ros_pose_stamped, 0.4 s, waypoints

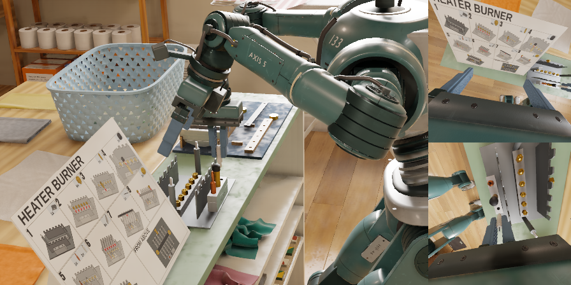R 386 -28 115, -1 0 -100, 100 -8 -1, 11. L 386 337 313, 47 -3 -88, -7 -100 -1, 110. Base. Camera 88 1441 792, 19 -90 -40, -98 -18 -5
right_pose: {position: {x: 0.3857, y: -0.0277, z: 0.1149}, orientation: {x: -0.736, y: -0.678, z: 0.003, w: 0.001}}
right_gripper: {position: 0.0107}
left_pose: {position: {x: 0.3864, y: 0.3366, z: 0.3129}, orientation: {x: 0.970, y: -0.034, z: 0.242, w: 0.005}}
left_gripper: {position: 0.1100}
base: {forward: 0.0000, left: 0.0000, turn_left: 0.000}

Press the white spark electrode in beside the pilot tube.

right_pose: {position: {x: 0.3846, y: -0.0232, z: 0.0933}, orientation: {x: -0.735, y: -0.678, z: 0.000, w: 0.002}}
right_gripper: {position: 0.0000}
left_pose: {position: {x: 0.3863, y: 0.3363, z: 0.3134}, orientation: {x: 0.970, y: -0.034, z: 0.242, w: 0.005}}
